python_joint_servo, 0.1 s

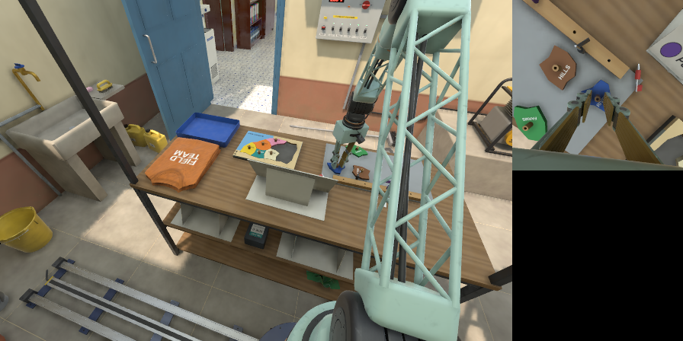R joints 34 54 96 0 30 -29, 717 -463 46, 0 0 -100, 9 100 0, 32. Torso joints 224. Base. Camera 57 186 826, 67 -21 -71, -30 -95 0
arm.servo_j([0.592, 0.942, 1.671, -0.006, 0.526, -0.499])
arm.gripper.move(0.032)
torso.move(0.224)
base.move(0.000, 0.000, 0.000)

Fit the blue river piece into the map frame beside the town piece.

arm.gripper.move(0.000)
